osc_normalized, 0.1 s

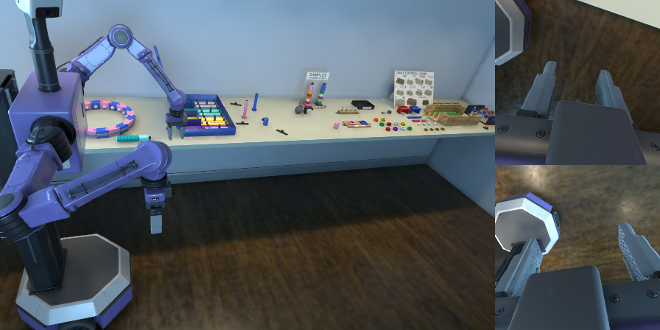R 348 -482 250, 0 0 -100, 0 -100 0, 94. L 510 228 94, 0 0 -100, 99 10 0, 49. Base. Camera 298 -1194 937, 33 76 -56, 94 -31 14

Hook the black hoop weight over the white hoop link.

[0.000, 0.000, 0.000, 0.000, 0.000, 0.000, -1.00, 0.000, 0.000, 0.000, 0.000, 0.000, 0.000, -0.05, 0.124, 0.000, -0.001]
